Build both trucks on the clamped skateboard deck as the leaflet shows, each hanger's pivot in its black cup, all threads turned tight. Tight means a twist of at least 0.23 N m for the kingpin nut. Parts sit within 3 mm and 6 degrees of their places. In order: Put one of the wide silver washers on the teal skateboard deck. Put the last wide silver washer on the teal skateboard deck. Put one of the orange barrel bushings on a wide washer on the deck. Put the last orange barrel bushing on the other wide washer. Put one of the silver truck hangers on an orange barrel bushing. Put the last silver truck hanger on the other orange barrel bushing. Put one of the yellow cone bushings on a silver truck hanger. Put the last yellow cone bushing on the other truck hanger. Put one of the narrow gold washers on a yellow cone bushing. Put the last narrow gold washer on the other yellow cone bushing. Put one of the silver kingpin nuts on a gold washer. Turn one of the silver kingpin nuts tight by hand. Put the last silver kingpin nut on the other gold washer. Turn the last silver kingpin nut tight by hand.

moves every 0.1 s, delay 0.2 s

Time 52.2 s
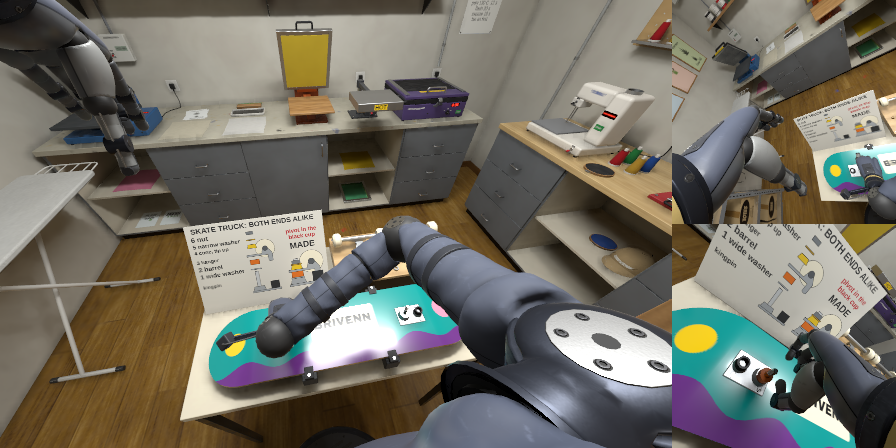C545 R466664323500600500479500598021t517522607i517572608m507543570r490541562l478541555e542589336 L441532317500600500546500411096t515512623i521394624m504394625r487393622l472396602e392507246

R548512544499491500500r500500502l501499503e557480502
R548512543499491500500r500500502l500500502e554482497
R547512543500492500500e549482494
R547512542500492500500r500499501e543483492
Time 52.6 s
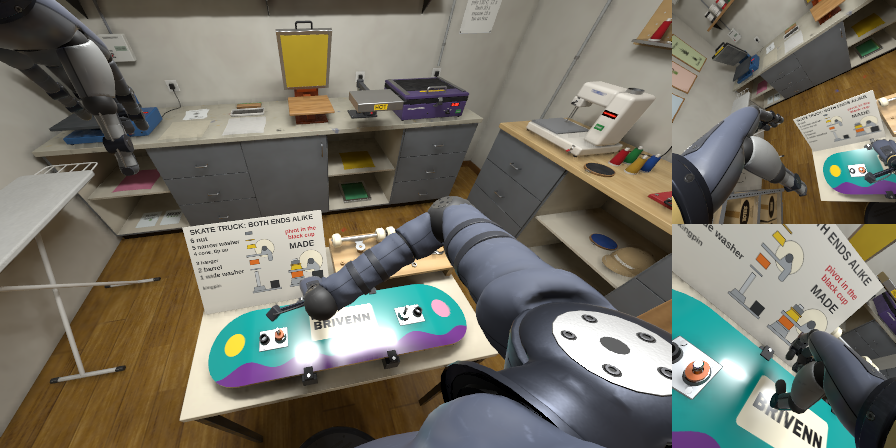C545 R486668341500600500467500594021t516522607i517572608m507544574r490541565l479539559e566580337 L441532317500600500546500411096t515512623i521394624m504394625r487393622l472396602e392507246

R547511543500492500500e538485490
R546511541500492501500e530489490
R541510537501493501500e522490492
R531507528501495500500
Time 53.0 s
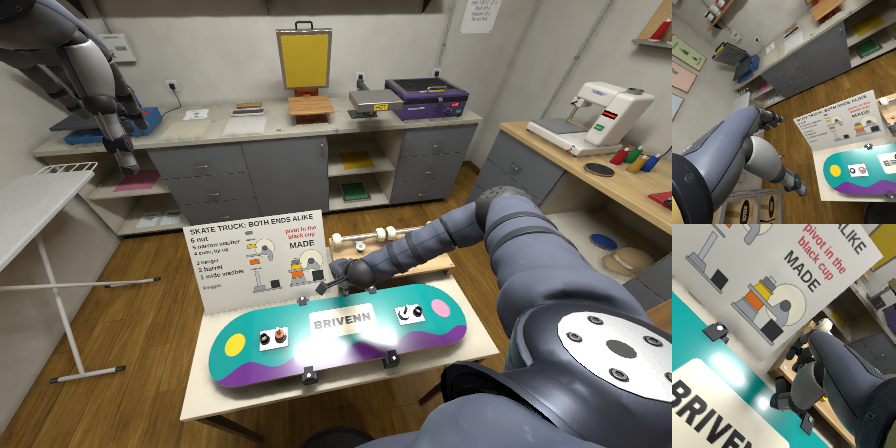C545 R508673360501600500456500590021t516522607i517572608m507544574r490540566l479539560e583574333 L441532317500600500546500411096t515512623i521394624m504394625r487393622l472396602e392507246

R520504518500497500500
R510502510
R504501505
hold
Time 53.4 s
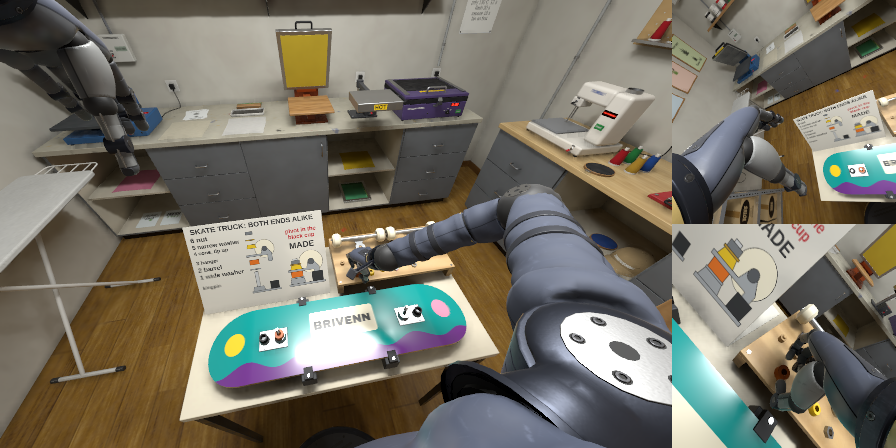C545 R520677371500600500450500586021t516522607i517572608m507544574r490540566l479539560e586572331 L441532317500600500546500411096t515512623i521394624m504394625r487393622l472396602e392507246

hold
R500500499
hold
hold
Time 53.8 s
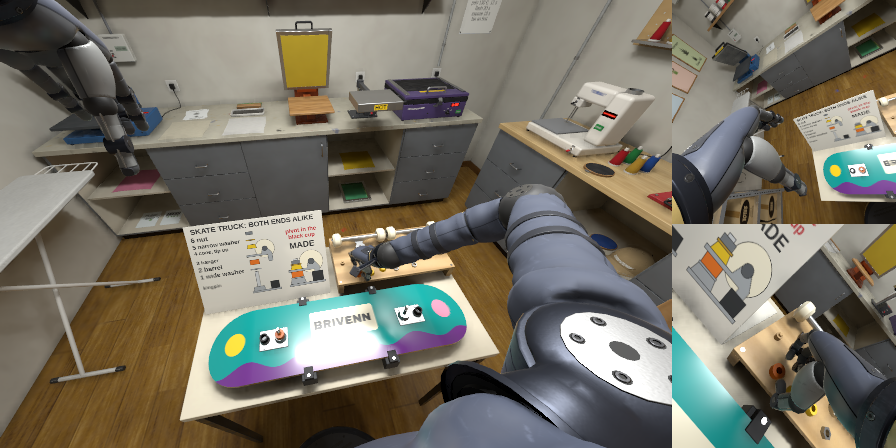C545 R520677372500600500450500586021t516522607i517572608m507544574r490540566l479539560e586572331 L441533317500600500546500411096t515512623i521394624m504394625r487393622l472396602e392507246

hold
R499508500t501505500i501495500
R499515500
R499513500i501495500
R500508500i500495500
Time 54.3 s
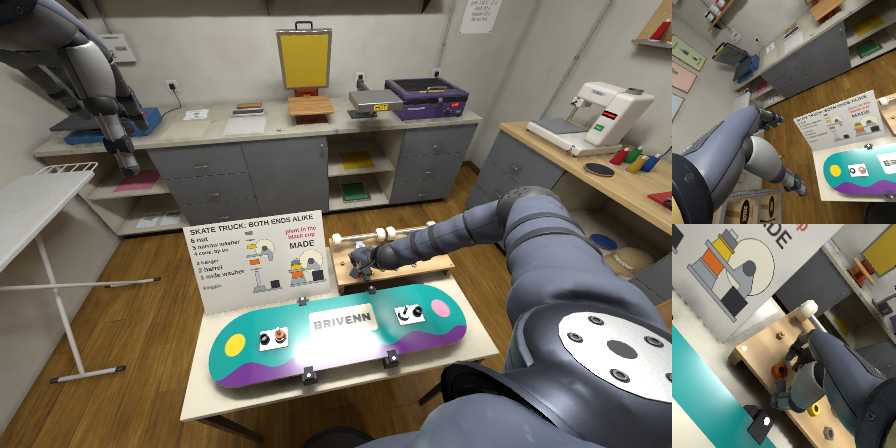C545 R520680372500600500450500586016t517525607i517568608m507544574r490540566l479539560e585574331 L441532317500600500546500411096t515512623i521394624m504394625r487393622l472396602e392507246

R500504500t500501500i500495500
R500501500t500502500i500495500
Ri500497500
Rt500501499i500498499l500500499
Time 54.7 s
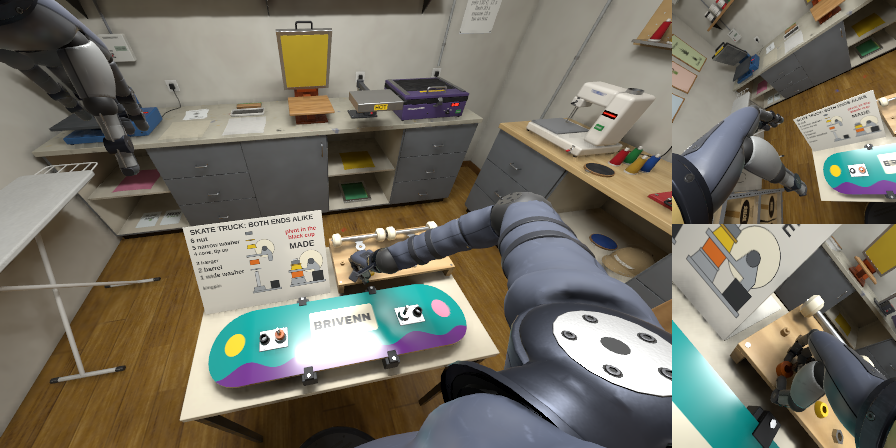C545 R520682372500600500450500586011t517527607i518563608m507544574r490540566l479539560e585576331 L441532317500600500546500411096t515512623i521394624m504394625r487393622l472396602e392507246

Rt500503498i501496498m500500497r500500497l501500497
R500499500
R500495500t500505498i501494497m500500497r500500497l501501497
R501489499m500500497r500500497l501500497
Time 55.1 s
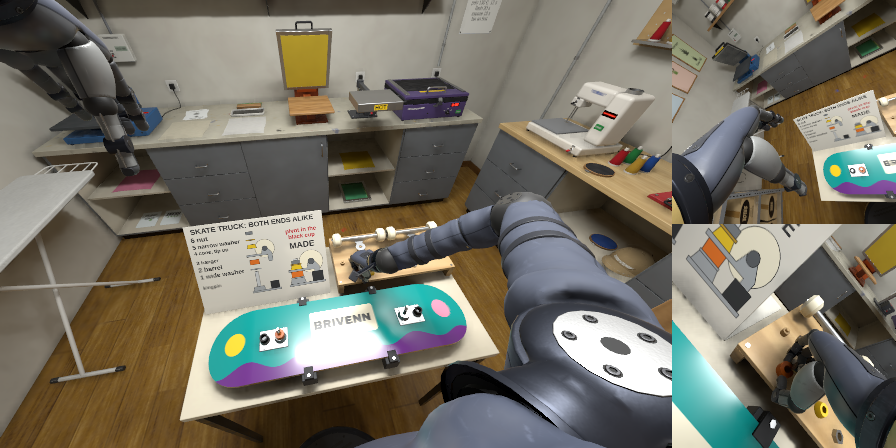C545 R520682372500600500450500586010t518529606i518563608m507544572r490540564l479539557e585576331 L441533317500600500546500411096t515512623i521394624m504394625r487393622l472396602e392507246

R504479494500502500500m500500497l500500498
R510471488500504500500m500500497r500500497l500500498e519480494
R523472473500508500500e531480485
R535478459500511500500m500500497r500500497l500501498
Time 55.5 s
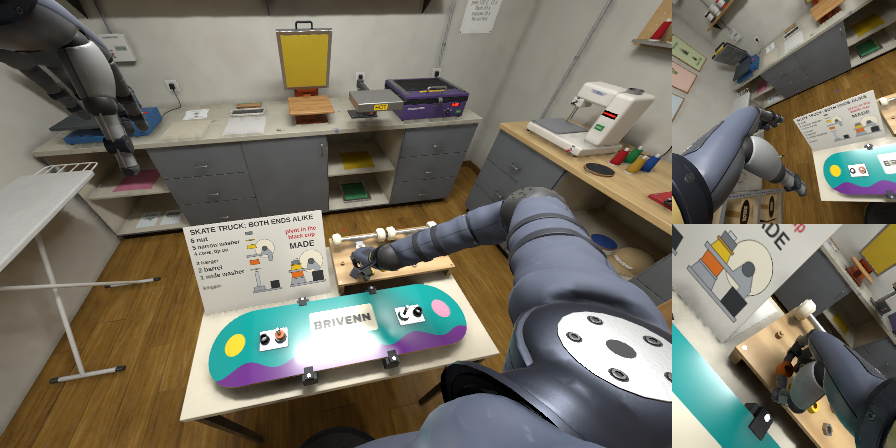C545 R522674369500600500452500588009t518529607i518563608m507544568r491540560l479539554e590570330 L441533317500600500546500411096t515512623i521394624m504394625r487393622l472396602e392507246

R542481452500513500500
R543481451499513500500m500500497r499501498l500501498
R540481453499512500500
R536483457500511500500
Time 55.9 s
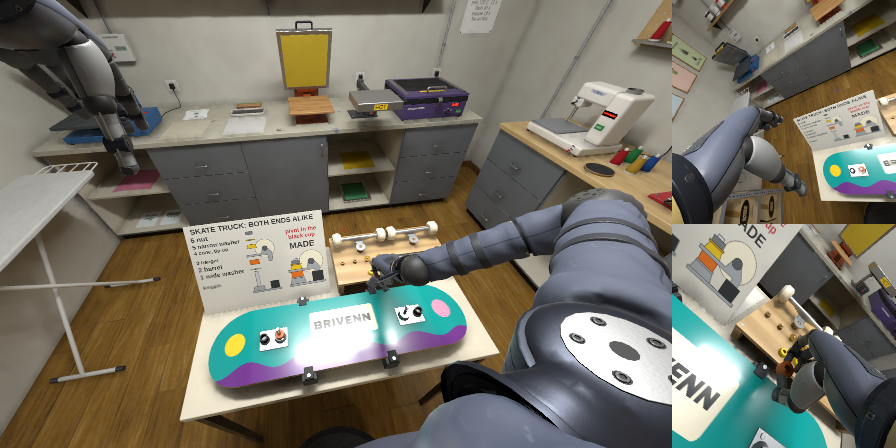C545 R538664350500600500469500595009t518529607i518563608m507544565r490540558l479540552e608565316 L441532317500600500546500411096t515512623i521394624m504394625r487393622l472396602e392507246

R527488467500508499500m500501498r500502499l500501499
R518493478499505499500
R510497488
R505499494
